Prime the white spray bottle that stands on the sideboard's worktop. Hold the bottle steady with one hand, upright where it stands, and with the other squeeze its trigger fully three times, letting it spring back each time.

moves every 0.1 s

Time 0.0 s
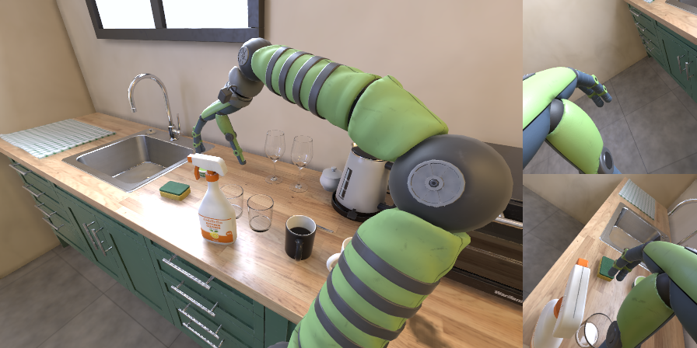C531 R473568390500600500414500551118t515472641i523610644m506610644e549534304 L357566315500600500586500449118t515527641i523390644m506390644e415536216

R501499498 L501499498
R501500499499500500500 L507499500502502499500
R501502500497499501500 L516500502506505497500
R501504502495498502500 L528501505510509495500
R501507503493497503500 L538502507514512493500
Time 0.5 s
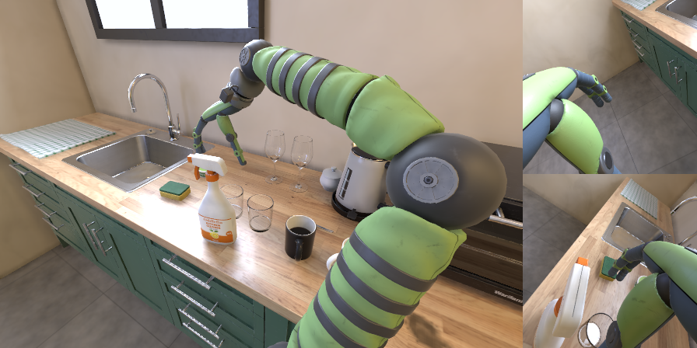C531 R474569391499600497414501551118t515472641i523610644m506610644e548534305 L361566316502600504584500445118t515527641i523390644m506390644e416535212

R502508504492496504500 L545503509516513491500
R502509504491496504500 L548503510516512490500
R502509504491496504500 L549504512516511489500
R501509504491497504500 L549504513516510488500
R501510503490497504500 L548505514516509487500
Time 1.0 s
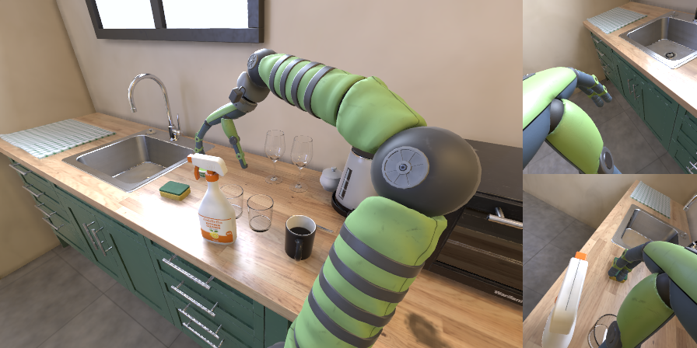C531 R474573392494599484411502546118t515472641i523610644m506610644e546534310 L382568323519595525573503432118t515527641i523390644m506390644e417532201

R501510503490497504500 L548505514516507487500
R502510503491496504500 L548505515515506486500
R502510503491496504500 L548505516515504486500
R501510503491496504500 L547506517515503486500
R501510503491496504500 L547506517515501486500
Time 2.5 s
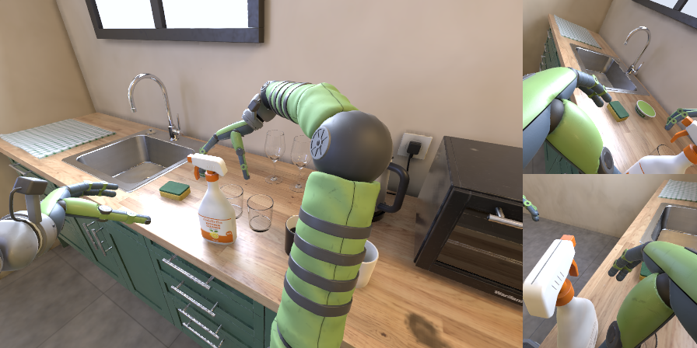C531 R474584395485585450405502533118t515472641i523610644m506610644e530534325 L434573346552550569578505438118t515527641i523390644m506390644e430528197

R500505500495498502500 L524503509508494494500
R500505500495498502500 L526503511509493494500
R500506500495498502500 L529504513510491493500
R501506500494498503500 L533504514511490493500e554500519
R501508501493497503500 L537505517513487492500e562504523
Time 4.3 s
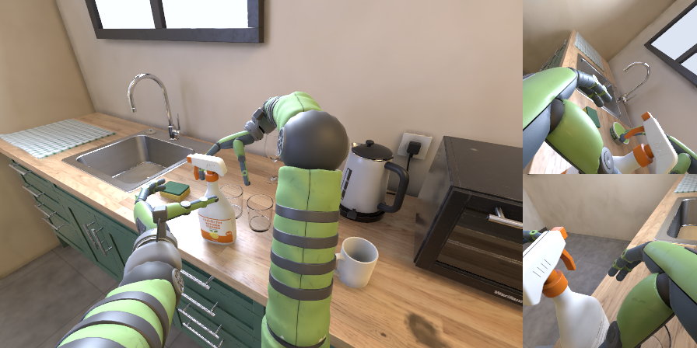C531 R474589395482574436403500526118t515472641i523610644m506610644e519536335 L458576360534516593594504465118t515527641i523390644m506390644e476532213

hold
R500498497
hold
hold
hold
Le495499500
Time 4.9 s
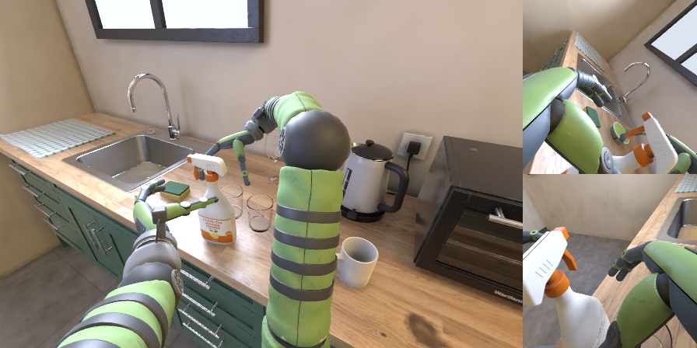C531 R474589395482574436403500526118t515472641i523610644m506610644e520536334 L458576359534516593594504465118t515527641i523390644m506390644e476532213

Le489498500
R500500498 L500499500t500498501i500502500m500502500e485497502
R498507491 L503500509t500493502i500508500m500508500e488500510
R496516483 L508502519t500489502i500512500m500512500e497504519
R494525475 L512504530t500490502i500512500m500512500
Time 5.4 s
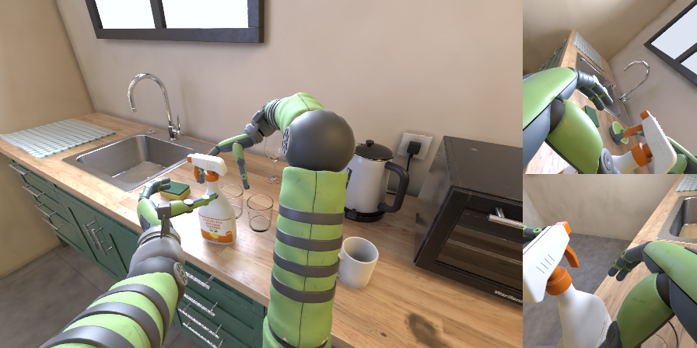C531 R473592392482574435403500526118t515472641i523610644m506610644e521536333 L459576363534516593594504465104t515519643i523400644m506399644e472531215

R493531471 L514505535t500492503i500512500m500512500
R492531470 L514505536t500493501i500505500m500505500
R493529472 L513505533t500498501i500504500m500505500e506514531
R494523477 L511503527t500496498m500502500
R496518482 L507502521t500499502i500506500m500503500
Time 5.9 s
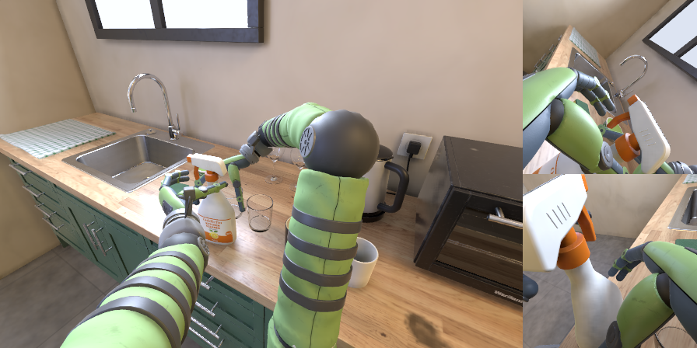C531 R470603383482574435403500526118t515472641i523610644m506610644e527534328 L464578375534516593594504465090t515514646i523408644m506408644e476537227

R497511488 L505501513t500503499i500501500m500501500
Lt500499500
L501500501t500496501i500502500m500502500
Lt500484503i499509499m500505499
Lt500497498i500499500m500499500
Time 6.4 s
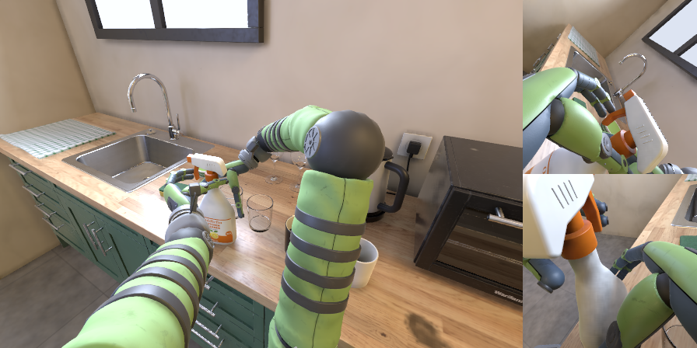C531 R470606380482574436403500526118t515472641i523610644m506610644e528534326 L465579379534516593594504465080t515508647i523413644m506411643e477538230

Lt500501497
Rt500502501i500498500m500498500 Lt500507496i501501501m500502501
Rt500504502i500495500m500495500 Lt500498499i500505500m500505500
Lt500498500i500505500
Rt500504501i500495500m500495500 Lt500496501m500503500
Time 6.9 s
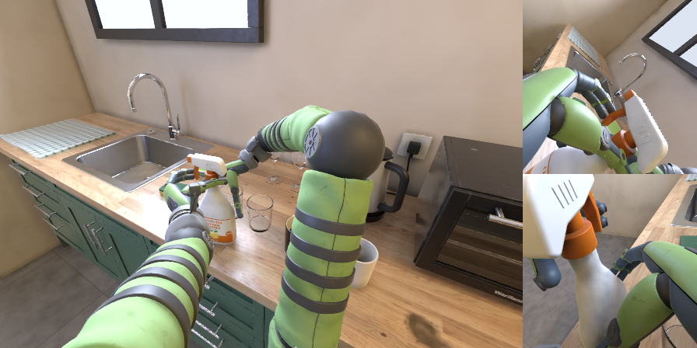C531 R470606380482574436403500526115t515476642i523606644m506606644e528534326 L465579379534516593594504465077t515507644i523416644m506415644e477538230

Rt500505501i500495500m500495500 Lt500495501
Ri500495500m500495500 Lt500498501i500502500
Rt500508501i500495500m500495500 Lt500493502i500506500m500503500
Rt500508503i500495500m500495500 Lt499500500i500501500m500501500
Rt500509501i500499500m500499500 Lt500495501i500503500m500502500
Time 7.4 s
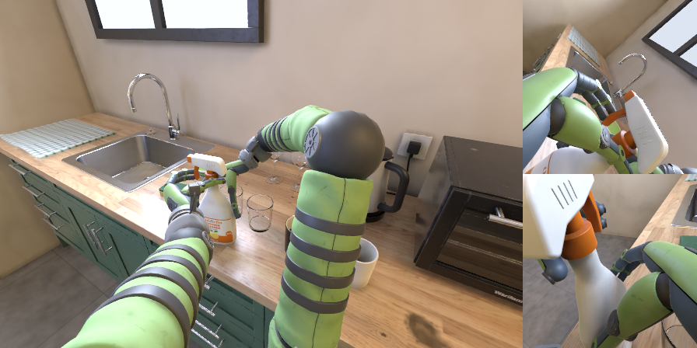C531 R470606380482574436403500526102t515484645i523600644m506601644e528534326 L465579379534516593594504465069t515502645i523418644m506417644e477538230

Rt500511504i500495501m500498500 Lt500501499i500497500m500499500
Rt499514503i499490501m500495500 Li500498500
Rt500518504i499486501m500492500 Li500497500
Li500499500
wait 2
Lt500495501i500505500m500505500
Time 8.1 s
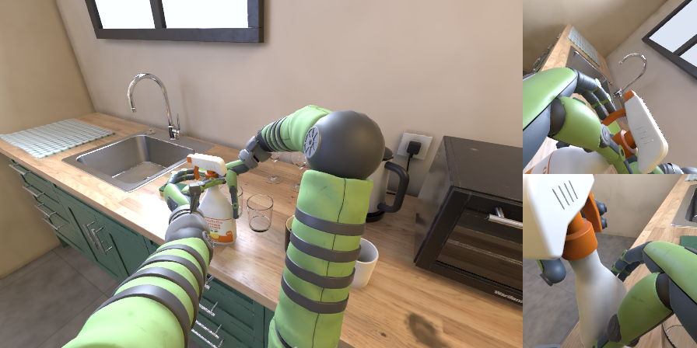C531 R470605380482574436403500526097t515487646i523599644m506600644e528534326 L465579379534516593594504465071t515502644i523416644m506417644e477538230

L501499499
L502499498t500495501i500505500m500505500
Lt500501500i500500499m500505500e497499500
L503499498t500499500i500501500m500501500
Lt500487502i499509498m500504498
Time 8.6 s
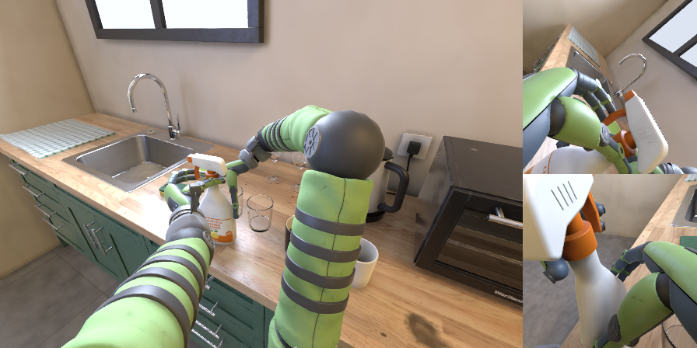C531 R470605380482574436403500526097t515487646i523599644m506600644e528534327 L465579378534515593594503465064t515499645i523418644m506422644e476538230

L503499498t501473503i498518497m500509497
Rt501516503 L503499498t501464502i498524494m500513496
L502499498i498523495
Lt501466500i499526493m500510498
Lt501467499i499527493m500508499
hold
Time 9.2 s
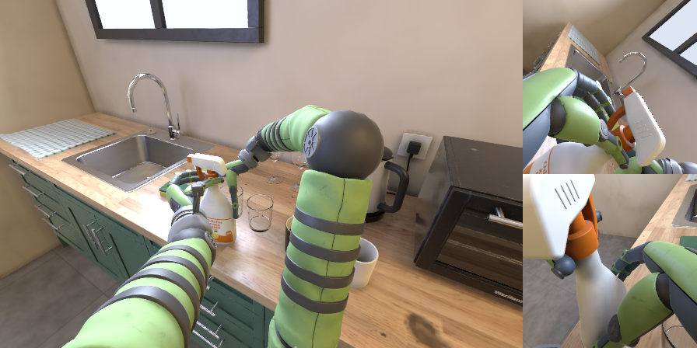C531 R470605380483574435403500526097t514488646i523599644m506600644e528534327 L467579378534516593594503465045t515487647i522423643m506431642e476538230

Lm500507499
Rt502515503i499486500 Lt501466500
Lt500475501i499520495m500505499
L498498500t500492501i500507499m500502500
L497498500t500501500i500499500m500499500
L496498500t500501500i500499500
L497499500t500499500i500499499m500499499
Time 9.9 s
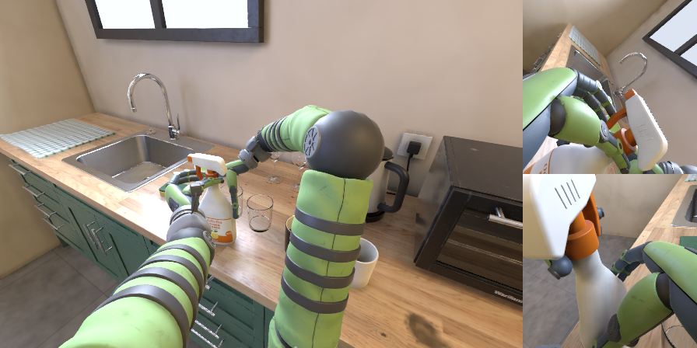C531 R470605380482574436403500526097t515487646i523599644m506600644e528534327 L465579378534516593594503465054t515494646i523421644m506428643e476538230

Lt500499500i500499499m500501499
Lt500503500i500496500m500497499
Lt500509499i500490500m500491500
Lt500509499i500490500m501490500
Li500495500m501491501
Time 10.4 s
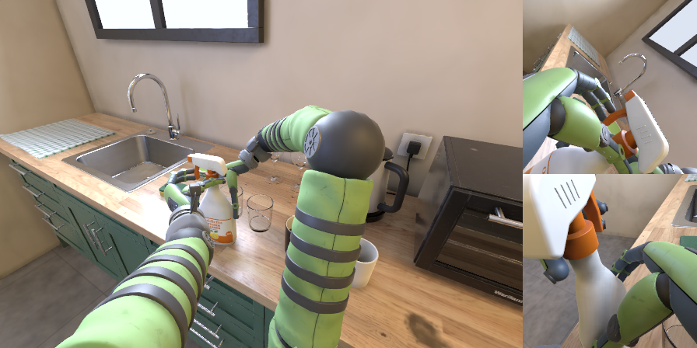C531 R470606380482574436403500526097t516487646i523599644m506600644e528534327 L465579379534516593594504465072t515502645i523412644m506418643e475538230

L500499499t500501499i500502500m500498500
Lt500498500i500503500m500503500
Lt500496500i500505500m500505500
L501499498t500495501i500505500m500505501
Lt500495501i500505500m500505500
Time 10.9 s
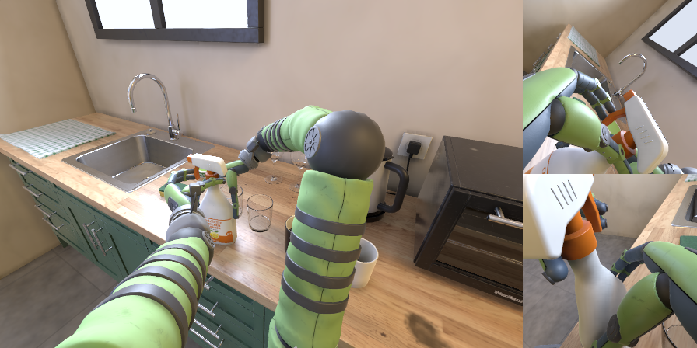C531 R470606380482574436403500526097t516487646i523598644m506600644e528534326 L465579379534516593594504465068t515500645i523416644m506419644e475538230

L502499498t500495501i500505500m500505500
L502499498t500495501i500505500m500505500
Lt500494501m500502499
L503499498t500481503i499512498m500506498
L503499498t501468503i498521496m500511497
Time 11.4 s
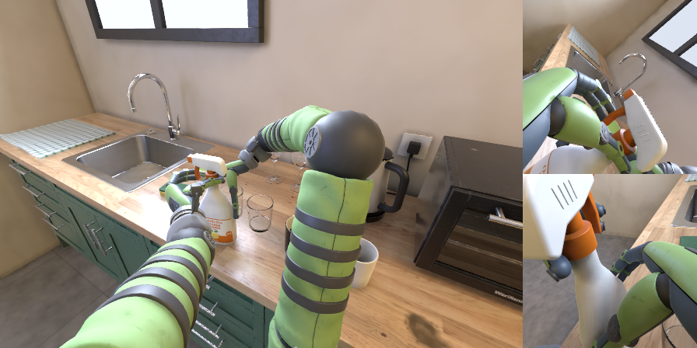C531 R470606380482574436403499526097t515487646i523599644m506600644e528534326 L466579378534516593594503465057t515493646i523419644m506423643e476538230

Lt501466502i498523495m500512497
Lt501466500i498525494m500512497
Lt501467499i499526493m500509499
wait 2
Lm500506498
Lt500475501i499519496m500504499
Lt500492501i500506499m500502500
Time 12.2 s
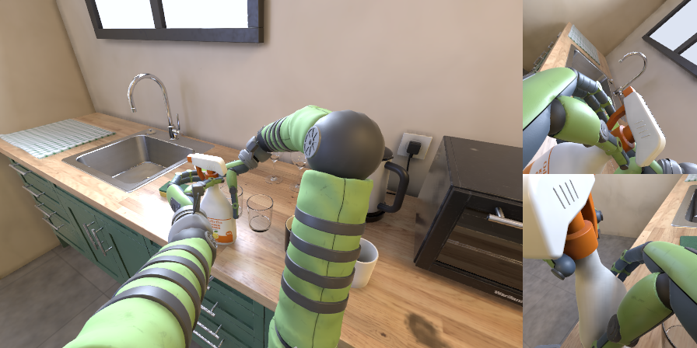C531 R470606380482574436403500526097t515487646i523599644m506600644e528534327 L467579378534516593594503465046t515488647i523423644m506431643e476538230

L496498500t500501500i500499500m500499500
L495498500t500501500i500499500m500499500
L496498500t500499500i500499500m500499500
L498499500t500498500i500499499m500501499
Lt500501500i500496499m500496499
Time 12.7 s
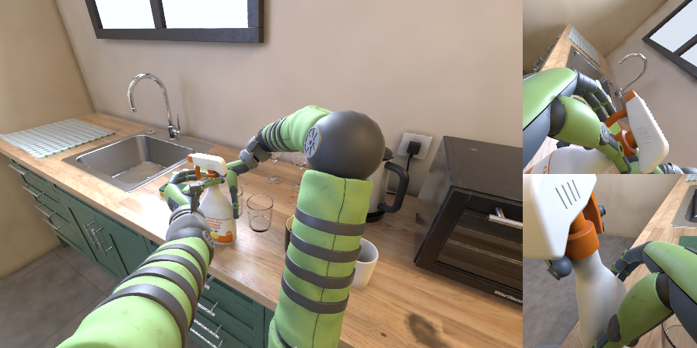C531 R470605380482574436403500526097t515487646i523598644m506600644e528534326 L465579379534516593594503465059t515496646i523419644m506424644e475538230

Lt500506499i500492499m500491499
Lt500506499i500492500m500491500
Lt500506498i500497500
Lt500502499i500502500m500498500
Lt500498500m500503500
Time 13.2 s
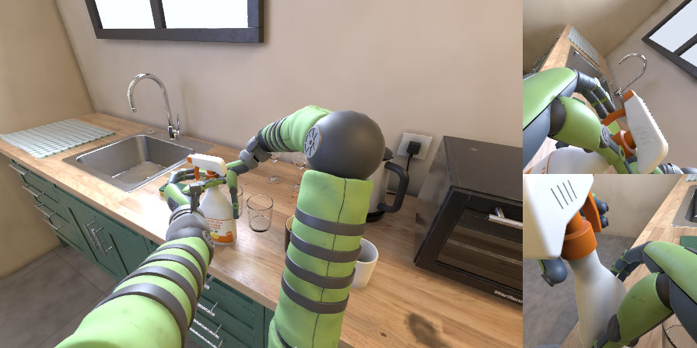C531 R470606380482574436403500526097t516487646i523598644m506600644e528534326 L465579379534516593594504465073t515502644i523414643m506415643e475538230

L500499498t500495501i500505500m500505500
L501499498t500495501i500505501
Lt500499500i500505500m500505500
L502499498t500501500i500505500m500504500
Li501500500m500505501
L503499498t500494501i500503499m500501500
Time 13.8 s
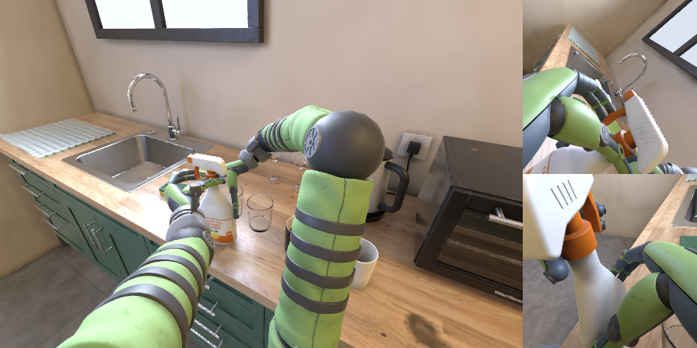C531 R470606380482574436403500526097t515487646i523598644m506600644e528534326 L465579379534516593594503465065t515500645i523418644m506422644e476538230

Lt501480503i499512498m500505499
L504499498t501467503i498521496m500509497
Lt501465502i498524495m500512496
Lt501466501i498526494m500512497
Lt501467500i499526493m500509499
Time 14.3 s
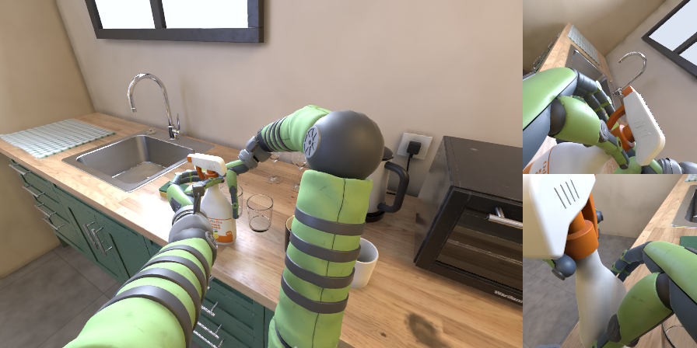C531 R470605380482574436403500526097t515487646i523599644m506600644e528534327 L467579378534516593594503465046t515487647i522423644m506430641e476538230

Lt501467499i499527493
Li499526493
hold
Lt500475500i499519495m500504499
L498498499t500492501i500507499m500501500
L497498500t500500501i500499500m500499500
L496498500t500501501i500499500m500498500
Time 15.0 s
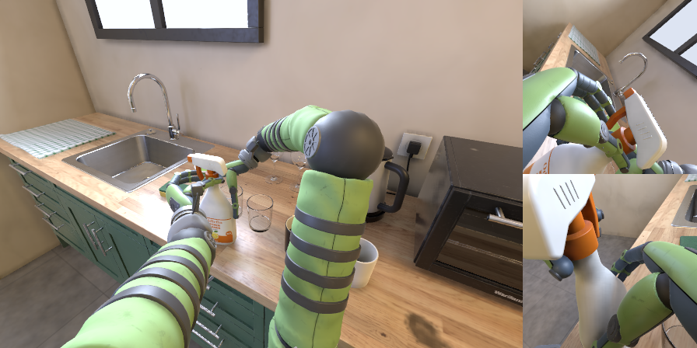C531 R470606380482574436403500526097t515487646i523599644m506600644e528534327 L466579378534516593594503465050t515491647i522423644m506430643e476538230

L496498500t500499501i500499500m500499500
Lt500498500i500499499m500501499
Lt500501500i500496500m500496500
Lt501505499i500492500m500491500
Lt501506499i500492500m500491500
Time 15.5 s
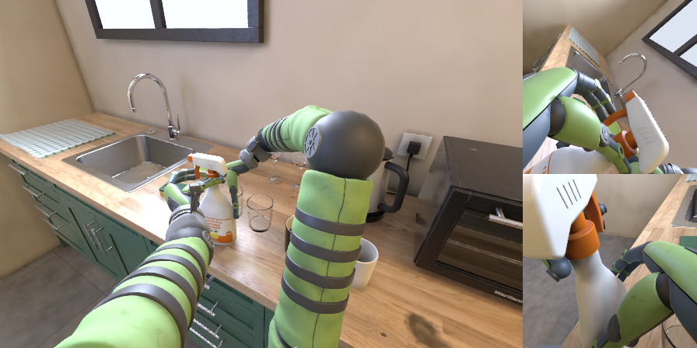C531 R470606380482574436403500526097t516487646i523598644m506600644e528534326 L465578379534516593594503465067t515499646i523415644m506419643e475538230

Lt501507498i500497500m500492500
Lt500503499i500502500m500498501
Rt500512503i499490501m500495501 Lt500505499i500499500m500497501
Rt500504501i500497500m500498500 L498499495t500509498i500493499m500492500
Rt500501499i500501500m500501500 L497498492t500512501i500487500m500486500
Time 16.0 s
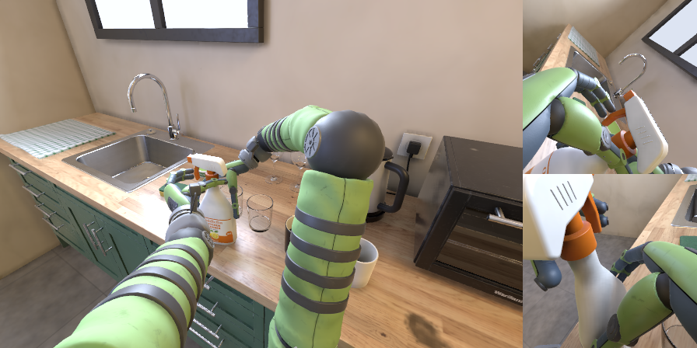C531 R470606380482574436403500526099t516485645i523599644m506600644e528534326 L465579378534516593594504465085t515509644i523409644m506409644e475538230

Rt500500498i500501500m500501500 L495497486t500516499i500484500m500483500
Rt500499498i500502500m500502500 L494496481t500517497i500483500m500483500
R500497500t500498499i500503500m500503500 L492495476
R501495502t500494500i500506500m500506500 L491495472
R502490506t500490498i500509500m500508500 L490495469
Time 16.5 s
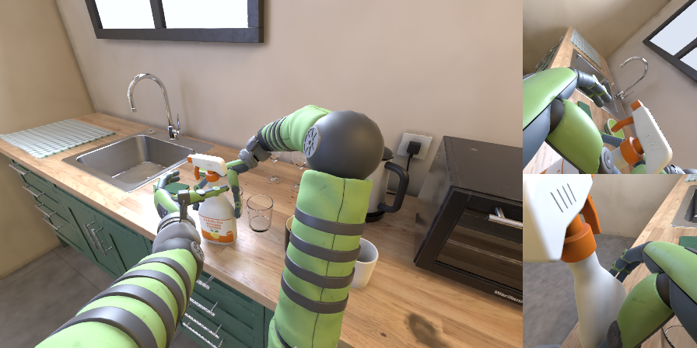C531 R470605380482574436403500526106t515482644i524603644m506604644e528534327 L462577372534515593594504465118t515527641i523390644m506390644e472534224

R504485511t500491498 L489495468
R505476519t500494498 L489494468
R507469526 L489494468
R508463530t500498499 L489494470
R509461531 L490494472
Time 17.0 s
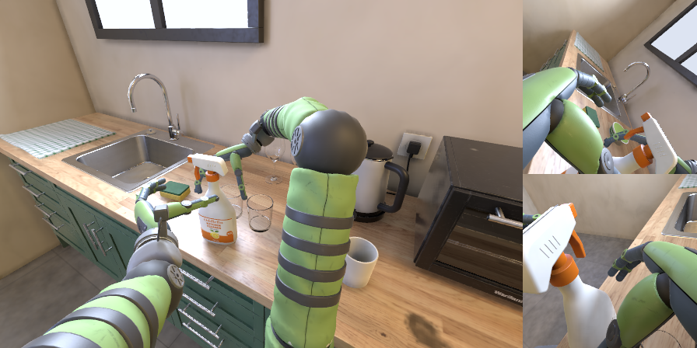C531 R472595389482574436403500526118t515472641i524610644m506610644e524535330 L458575359534515593594504465118t515527641i523390644m506390644e466530214

R508465528 L492495476
R506471523 L494497481e494496483
R504481514 L496498487e498498490
hold
hold
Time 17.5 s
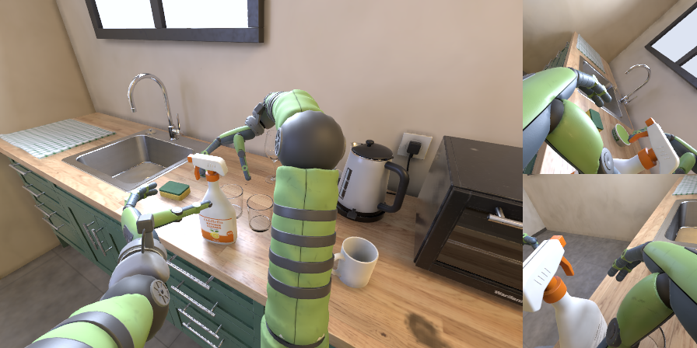C531 R474586397482574436403500526118t515472641i524610644m506610644e518537336 L456574353534516593594504465118t515527641i523390644m506390644e463528208

hold
hold
hold
hold
hold
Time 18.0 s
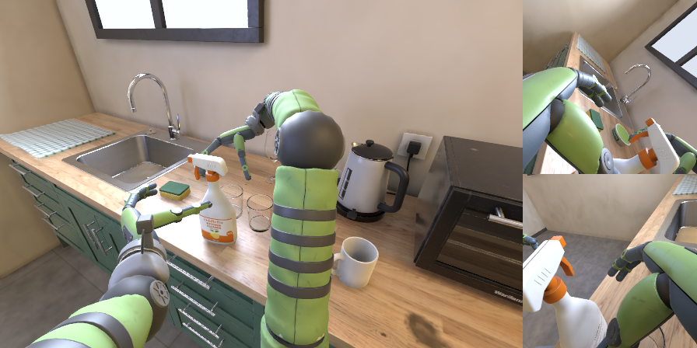C531 R474586397482574436403500526118t515472641i524610644m506610644e518537336 L456574353534516593594504465118t515527641i523390644m506390644e463528207

hold
hold
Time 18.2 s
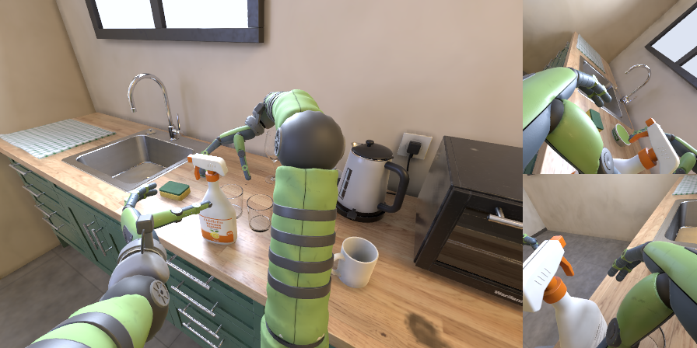C531 R474586397482574436403500526118t515472641i524610644m506610644e518537336 L456574353534516593594504465118t515527641i523390644m506390644e463528207

hold
hold
hold
hold
hold
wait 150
done
